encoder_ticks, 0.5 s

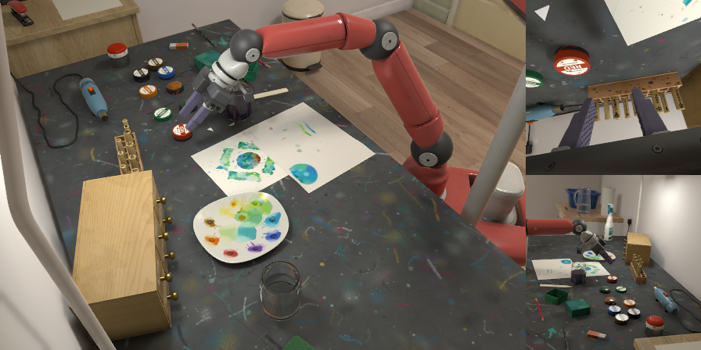R joints 12 28 52 68 -25 48 1, 685 260 851, 60 38 -70, -56 83 -4, 47. Torso joints 195. Camera 301 1046 1503, 18 -69 -71, -97 -22 -3
2181,2369,2638,2820,1764,2596,2061,47,195

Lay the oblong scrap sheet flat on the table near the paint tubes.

2433,2167,2770,3044,2001,2639,1905,79,195
